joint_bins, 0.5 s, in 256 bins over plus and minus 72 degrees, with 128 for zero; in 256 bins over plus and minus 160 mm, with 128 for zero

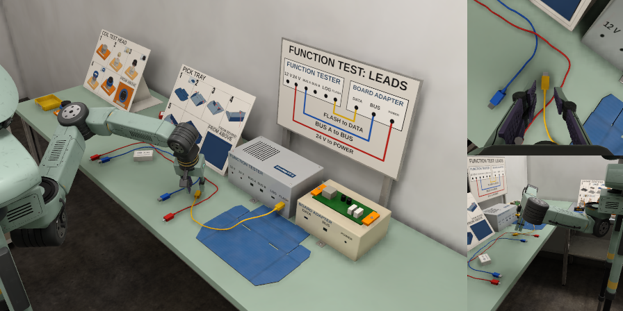R joints -50 108 79 118 91 97 75, 701 -34 58, 30 22 -93, 60 -80 1, 31. Torso joints 583. Base. Camera -4 -968 909, 58 62 -53, 73 -68 0

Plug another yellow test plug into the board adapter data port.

127 125 129 126 127 126 133 66 128 128 128 128
